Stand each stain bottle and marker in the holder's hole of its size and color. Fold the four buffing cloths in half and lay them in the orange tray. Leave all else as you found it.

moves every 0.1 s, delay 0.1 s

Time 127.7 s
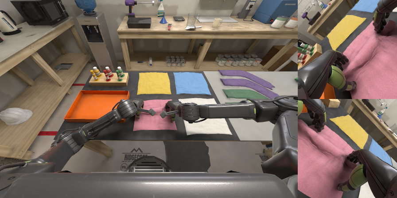C552 R532632329499600501482499598084t515498624i521596625m504596626r487597622l472597606e610565292 L485632330500600501483501402067t515494624i521412625m504412625r488412622l472411609e415610277 E500552

Re502507501 Le503512508
Re502508501 Le504514509
R500498499e502508500 Le504514509
R500499499e502508500 L499499500m500501500e504513510
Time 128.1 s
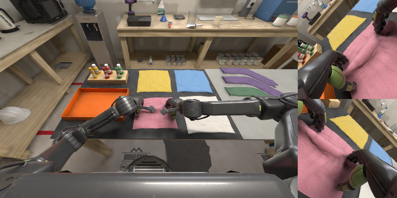C552 R532626329499600501482499598084t515498624i521596625m504596626r487597622l472597606e611562292 L485626330500600501483501402068t515495624i521412625m504411625r488412622l472411609e416609280 E500552

R500499499e501507500 Le503511509
Re501506500 Le503509507
R499499499 L500500499
hold
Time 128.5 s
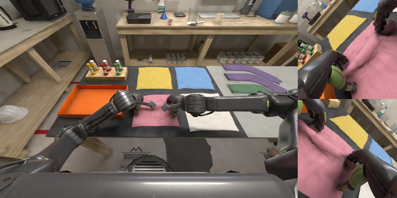C552 R532619329499600501482499598084t515498624i521596625m504596626r487597622l472597606e612558292 L485619330500600501483501402068t515495624i521412625m504412625r488412622l472411609e417607283 E500552

hold
L499500499
hold
hold
R500499499501500500500
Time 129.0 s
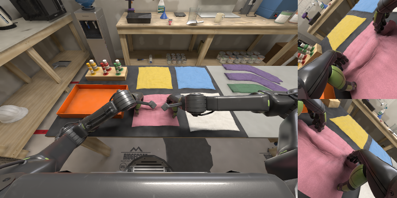C552 R532618329499600501482499598084t515498624i521596625m504596626r487597622l472597606e612558292 L485618330500600501483501402068t515495624i521412625m504412625r488412622l472411609e417607283 E500552

R500499499503500500500
R500499498504500500500
R500498497505500501500 Lm500499500
R500497497507500501500
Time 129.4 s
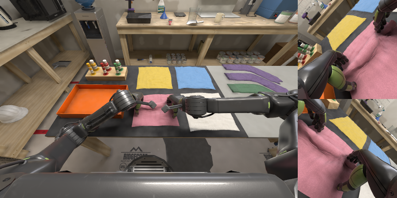C552 R532618329499600506482494598084t515498624i521596625m504596626r487597622l472597606e612558292 L485618330500600501483501402068t515495624i521412625m504412625r488412622l472411609e417607283 E500552

R500498496508500501500
R500498495506500501500
R500499493504500501500
R500500492
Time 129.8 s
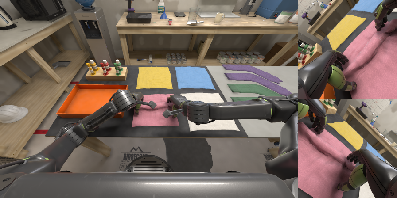C552 R532617328497599515483485597082t515499624i521596625m504596626r487597622l472597606e613560290 L485618330500600501483501402068t515494624i521412625m504412625r488412622l472411609e417607284 E500552

R500501491501500500500t500497500
R500501491t501496500
R499501490t501494500
R499502490t501492499
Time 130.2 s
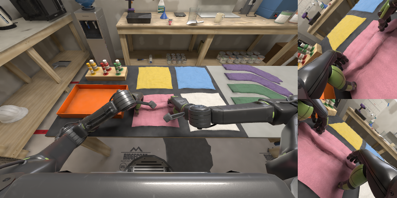C552 R532617324497599517483483597079t514502625i521596625m504596626r487597622l472597606e614562289 L485618330500600501483501402068t515495624i521412625m504412625r488412622l472411609e417607284 E500552

R500502490t501492499
R500502491t501491498 Lm499500500
R500502493t501491498 Lt499500500
R499502495t501491498
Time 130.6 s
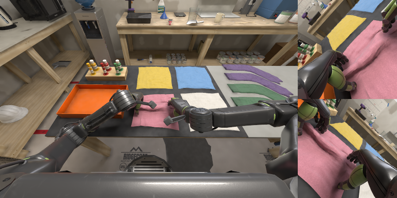C552 R532617322497599517482483597081t514500625i521596625m504596626r487597622l472597606e614562288 L485618330500600501483501402068t515495624i521412625m504412625r488412622l472411609e417607284 E500552

Rt502492499
R499502497t502492499 Lm501500500
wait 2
Rt502492498
hold
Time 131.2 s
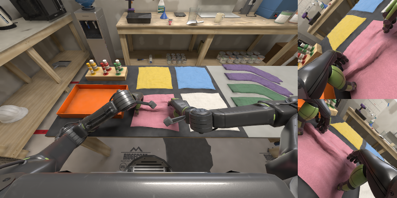C552 R532617321497599517482483597083t514498625i521596625m504596626r487597622l472597606e614562288 L485619330500600501483501402068t515495624i521412625m504412625r488412622l472411609e417607283 E500552

hold
Rt502493499
R500501498499500500500 L500499499
R500500498498500500500 L500498499
R500498501496500499500
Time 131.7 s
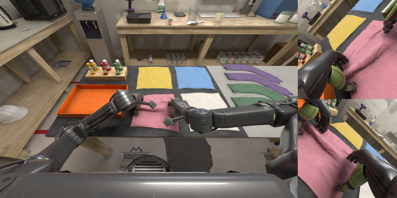C552 R532617321497599516482484597086t515495624i521596625m504596626r487597622l472597606e614562288 L485618330500600501483501402068t515495624i521412625m504412625r488412622l472411609e417607283 E500552

R499496506494500498500t500499500 L499497499
R498495509493500498500t499504501 L499496500
R498496511494500499500t499506501 L499496500t501500500
R499497510495500499500t499506501 L500496499
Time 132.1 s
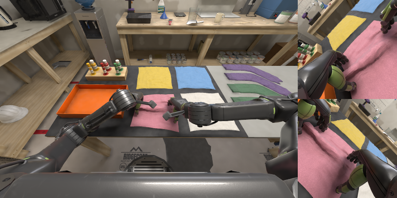C552 R532616323499600507482493598089t516492624i521596625m504596626r487597622l472597606e613559290 L485618330500600501483501402068t514495624i521412625m504412625r488412622l472411609e417606284 E500552

R499498506496500499500 L500497498501500499500
R499498503
R499498501 L499499499
hold
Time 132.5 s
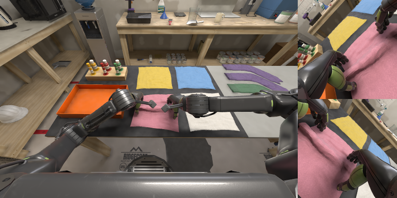C552 R532616326500600501482499598084t515497625i521596625m504596626r487597622l472597606e612557292 L485617330501600501483501402068t515495624i521412625m504412625r488412622l472411609e417606284 E500552

hold
Rt500504500i500496501m500496500r500496500l501497501 Lt500494500i500506500m500506500r500506500l500504500
Rm500499500 Lt500496500i500503500m500501500l500505500
R500500499i500496500m500496500r500496500 L500499498t501481499i500510500m500505500l500504500
Rt500503500i500498500m500499500 Lt500495500i500505500m500505500r500505500l500504499
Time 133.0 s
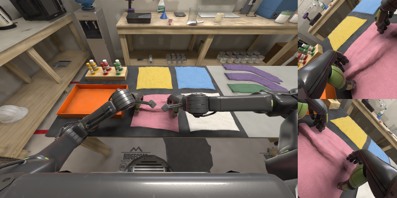C552 R532615326500600502482498598077t516501625i521593626m504594626r487593622l473594607e612557292 L485617330501600501483501402060t515490624i521416625m504415625r488417622l473417611e417606284 E500552

Rt499500500m500498500 Lt499496500i500505500r500505500l499502498
Rt500504500 Lt499501500i500503500m500505500
Rt500499500l500498501 Lt500495500i500503500m500501500
Lt501478496i500511499m500505499r500501500
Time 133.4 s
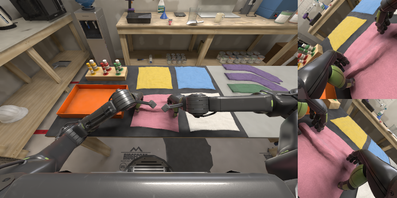C552 R532616326500600502482498598074t515503625i521591626m504592626r487592622l473594607e612557292 L485617330501600501483501402047t515483624i521422625m504421625r488422622l472421609e417606284 E500552

R499499499l500499500 Lt500494500i500504500m500502500
Rl500501500 L499499498t500506500i500498500
R499500499 L499499497t499513502
R499501499l500500501 L499499496
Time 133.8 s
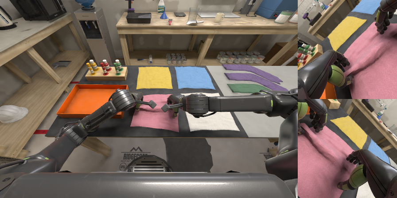C552 R532616326500600502482498598075t515502625i521591626m504592626r487592622l472593608e612557292 L485617330501600501483502402038t515477624i521426625m504423625r488422622l472420609e417607284 E500552

R500502499l500500501 L499499496
L499499496
R500501500 L500499496
L500499497
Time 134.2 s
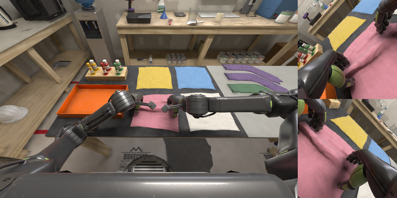C552 R532617326500600502482498598075t515502625i521591626m504592626r487592622l472593608e612558292 L485617328501600501483502402045t515483625i521423625m504423625r488422622l472420609e417607283 E500552

R499500499l501499501 L500499498
hold
Rl500499501
Rl499501500 L499499499
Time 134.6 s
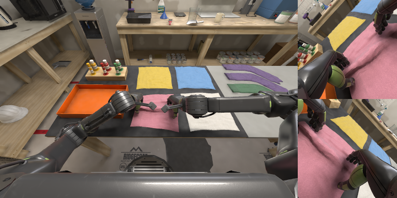C552 R532617326500600502482498598075t515502625i521591626m504592626r487592622l473592608e612558292 L485617328501600501483501402045t515483625i521423625m504423625r488422622l472420609e417607283 E500552

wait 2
Rl500501500
R499500500 L499500499
R499501500 L499501499
R499502500 L500502499
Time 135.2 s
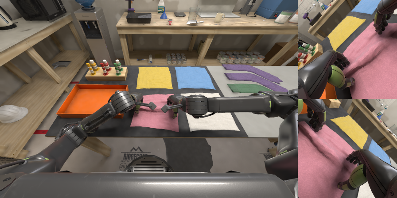C552 R532617326500600502482498598075t515502625i521591626m504592626r487592622l472593608e612558292 L485617328501600501483501402045t515483625i521423625m504423625r488422622l472420609e417607283 E500552

R499502500 L500503499
R499502501 L499502499
R500502500 L499501499
R500501500
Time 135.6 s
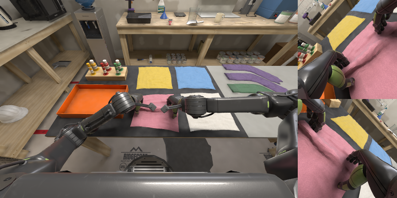C552 R531619327500600502482498598075t515502625i521591626m504592626r487592622l472592608e611559292 L485618328501600501483501401045t515483625i521423625m504423625r488422622l472420609e417607282 E500552

Rt500503500r500495500l500497501 L500500499
Rt500507500i500497500m500498500
hold
Rt500507500r500498500l500499500 Lt501501500
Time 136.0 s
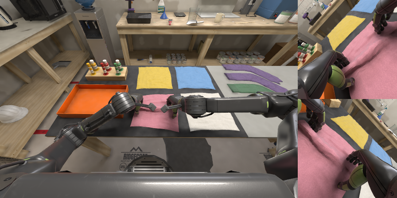C552 R531619327500600502482498598074t515502624i521591626m504591625r487589622l473589609e612559292 L485618328501600501483501402044t515482625i521423625m504423625r488422622l472420609e417608282 E500552

Rt500505500m500497500r500497500l500499500
Rt500506500i500498500m500496500 Lt501494500i500505500m500505500r500505500l500505500
Rt500507500i500497500r500497500l499501499 Lt500495500
Rt500507500m500496500l499502499 Lm500505500r500505500l500505500
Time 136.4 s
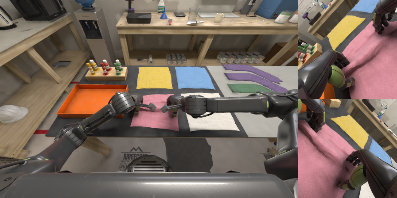C552 R531619327500600502482498598069t515505624i521588626m504590625r487585622l473584611e612559292 L485618328501600501483501402043t515482624i521424625m504424625r488423622l472421609e417608282 E500552

Rt500507500i500497500m500496500r500498500l499501498 Lt500494500i500504500m500505500r500505500l500505500
Rt500507500i500497500m500496500r500498500l499501498 Li500504500m499505500r500505500l500505500
Rt500507500i500497500m500496500r500497500l499500498 Lt501494500i500504500m499505500r500505500l500505500
Rt500507500i500497500m500496500r500497500l500499499 Lt501493499i500504500m500505500r500505500l501505500
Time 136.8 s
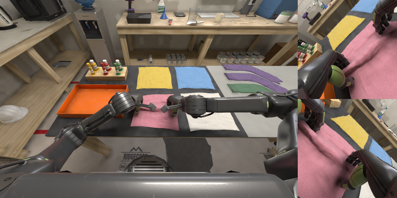C552 R531619327500600501482499598062t515509624i521585626m504587625r487583622l473583610e612559292 L485618328501600501483501402035t514480625i521430625m504431625r488430622l472428609e417608283 E500552

Rt500507500i500497500m500496500r500497500l500498500 Lt501496499i500504500m500505500r500505500l501505500
Rt500508500m500496500r500497500l500498500 Li500504500m500505500r500505500l500505500
Ri500497500m500496500r500497500l500498500 Li500505500m500505500r500505500l500505500
Rt501508500l500498500 Li500505500m500505500r500505500l500505500
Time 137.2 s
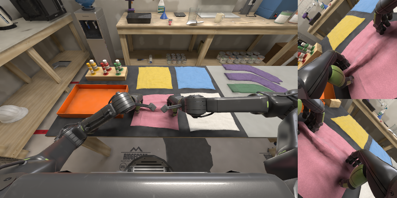C552 R531619327500600501482499598057t515511624i521581626m504584625r487579622l472581609e612559292 L485618328501600501483501402026t515477624i521435625m504437625r488436622l473435609e417608283 E500552

Ri500497499m500496499r500498500l500498500 Lt500499500i500505500m500505500r500505500l500505500
Rt501508499r500498500l500497500 Li500505500m500505500r500505500l500505500
Rt501508499i500498500m500497500r500497500 Li500505500m500505500r500505500l500505500
Rt500509499m500498500l500498500 Li500505500m500505500r500505500l500505500
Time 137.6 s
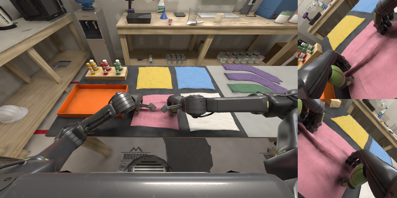C552 R531619327500600501482499598049t515514624i521578625m504579625r488576622l472578609e611559292 L485618328501600501483501402019t515477624i521442625m504444626r488443622l472442609e417608283 E500552

Ri500498500m500497500r500497500l500498500 Li500505500m500506500r500505500l500505500
Rt500508500i500497500m500497500l500497500 Li500506500m500506500r500505500l500505500
Rm500497500r500497500 Li500506500m500506500r500506500l500505500
Rt500508499i500497500l500497500 Li500506499m500505499l501504500
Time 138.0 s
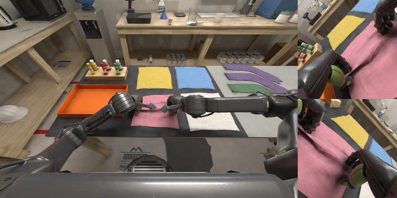C552 R531619327500600501482499598044t515517624i521575625m504576625r488573622l472575609e611559292 L485618328501600502483502402013t515476624i521447626m504449626r488449622l472448609e417607283 E500552

Rm500498500r500497500 Lt500493500i500503499m500502499
Rt501508499i500497500m500498500l500497500 Lt501488498i500504498m501503498
Rm500497500r500498500 Lt501488498i500503499m501503499
Rt500505500i500498500r500498500l500498500 Lt501489498i500502499
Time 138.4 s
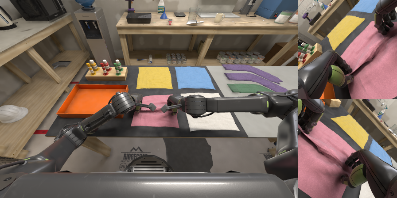C552 R532619327500600501482499598037t515522624i521573625m504574625r488570622l472573609e612559292 L485618328501600501483501402005t515473624i521454624m504453625r488453622l473451609e417608282 E500552

Rt500506500i500498500m500497500r500498500l500498500
Ri500497499r500498500l500498500
Rt501507499m500498500r500498500l500498500
Rt501507499i500497500m500498500r500497500l500497500
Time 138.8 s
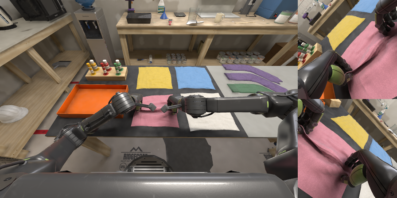C552 R531619327500600501482499598033t515523624i520570625m504571625r488568622l472570609e612559292 L485618328501600501483501402000t515467624i521453624m505454625r488453622l473451609e417608282 E500552

hold
Rt500506499m500498500
Rt500506499i500498500m500498500r500498500l500498500
Rm500498500
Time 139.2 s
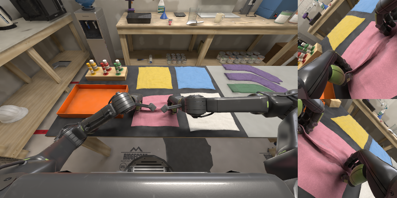C552 R531619327500600501482499598028t515526624i520567625m504569625r488565622l472567609e612559292 L485618328501600501483501402000t515467624i521453624m505454625r488453622l473451609e417608282 E500552

Rt500505500i500498500m500498500r500498500
Rm500498500l501498500
Rt500504500i500498500m500498500r500498500
Rt500505499i500497500m500497500r500498500l500497500
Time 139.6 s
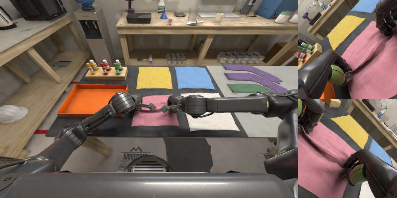C552 R531619327500600501482499598021t515530624i520565625m504566625r488563622l472565609e612559292 L485618328501600501483501402000t515467624i521453624m505454625r488453622l473451609e417608282 E500552

Rr500497500
Rt500505499i500497500m500497500l500498500
Rt500504499i500498499r500498500l500498500
Rm500498500r500498500
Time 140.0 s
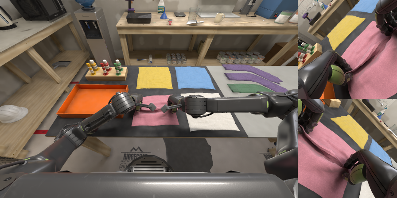C552 R532619327500600502482498598014t515534623i520562625m504564625r488560622l472562609e612559292 L485618328501600501483501402000t516467624i521453624m505454625r488453622l473451609e417608282 E500552

Ri500498500m500498500l500498500
Ri500499500
hold
Rt500501500m500498499r500499500
Ri500499500
hold
Rt500501500m500498500
Rl500499500
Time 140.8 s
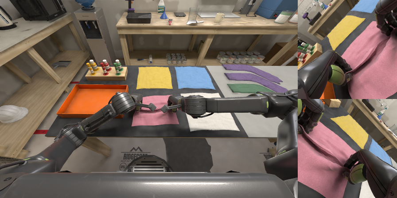C552 R532619327500600502482498598009t515537623i520560624m504562625r488558622l472560609e612559292 L485618328501600501483501402000t515467624i521453624m505454625r488453622l473451609e417608282 E500552

hold
Rt500501500m500498500r500499500
hold
Ri500499500
Rt500501500m500497500
Rl500499500
Rt500501500r500499500
Rt500501500i500499500
Rm500497499l500499500
Rt500502500r500499500
Ri500499500
Rt500495501i501505501m500504501r499506501l499505502
Rt499479503i501519502m500518502r499519502l498520503
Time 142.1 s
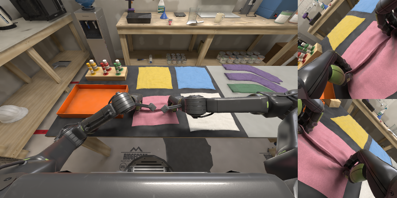C552 R532619327500600502482498598005t516539623i520558625m504560625r488555622l472558609e612559292 L485618328501600501483501402000t515467624i521453624m505454625r488453622l473451609e417608282 E500552

R499499498t499467502i500528501m500527501r500531500l499526501
R499499498501500501500t500466501i500530500r501524500l502527497
R500500498502500501500t500470498i500520498m500522498r501513499
R500500497502500500500t501477497i500508499m500509499r500508499l502509497
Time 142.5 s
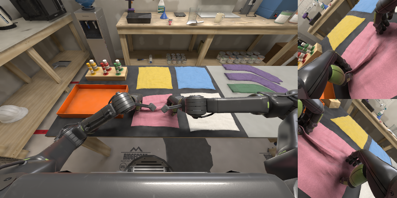C552 R532618327499600503482497598060t515512625i521587626m504585626r488585623l471587610e612559292 L485618328501600501483501402000t516467624i521453624m505454625r488453622l473451609e417608282 E500552

R500500497502500500500t500483497i500501500m500503500r500506499
R499499498
R499499498502500500500t500503501i500497500m500499500r500496499l500497501
R499498498502500500500t500514502i500495500m500499500r500495500
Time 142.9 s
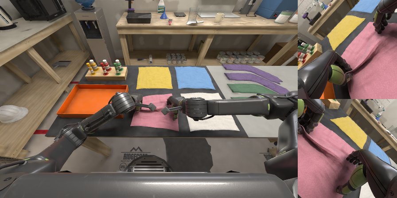C552 R532619327499600505482495598084t515492622i521591625m504591625r488591622l473590609e612560291 L485618328501600501483501402000t516467624i521453624m505454625r488453622l473451609e417608282 E500552

Rt500516503
Rt500505501i500499500r500502500l499503499
R500500500501500500500t500504500i500504500r500505500l499506498
Rt500504500i500504500
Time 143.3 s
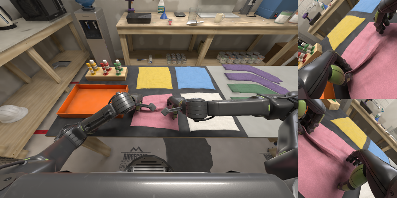C552 R532618326499600506482494598074t515500624i521587625m504591625r488587622l473587610e612560291 L485618328501600501483502402000t516467624i521453624m505454625r488453622l473451609e417608282 E500552

hold
Rt500506501
Lt500493499i499504499
Rt500507501 Lt501487496i499507497m500504498
L499498500t502480493i499511495m500506497
Rt500507500 L499496500i499512495
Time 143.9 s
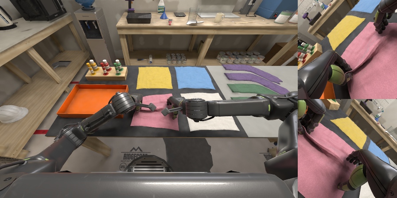C552 R532618326499600506482494598075t515500624i521591625m504591625r488591622l472591609e612560291 L485618328501600501483501402000t515467624i521453625m504454625r488453622l473451609e417608282 E500552

Rt500508500 L500494500
L500492499t501481493i495510495
Rt500507500 L499491499
L499492499
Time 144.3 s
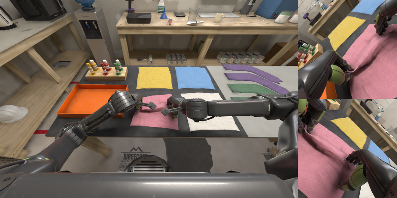C552 R532618326499600506482494598073t515502624i521591625m504591625r488591622l472591609e612560291 L485616328501600501483502402000t515465624i525455624m504455625r488453622l473451609e417607283 E500552

L500493500t502480493
L500494500
hold
Rt500505501 L499498499
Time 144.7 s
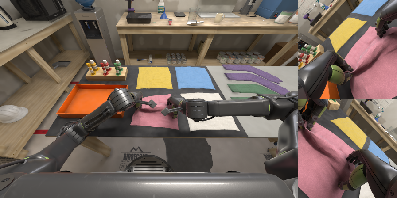C552 R532618326499600506482494598072t515504624i521591625m504591625r488591622l472591609e612560291 L485613328501600501483502402000t515465624i524455624m504455625r488453622l473451609e418606285 E500552

L499498499
hold
L500499500
hold
R499499501
R499497502
